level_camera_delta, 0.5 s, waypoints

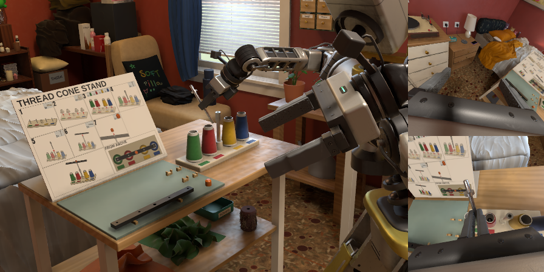R -15 416 1412, -62 72 31, 47 3 88, 7. L 80 224 576, -88 46 10, 5 -12 99, 110. Base. Camera 1407, -1 34 94, 100 4 0

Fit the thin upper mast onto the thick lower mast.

R527477537517488536493 L500500500 B500500500
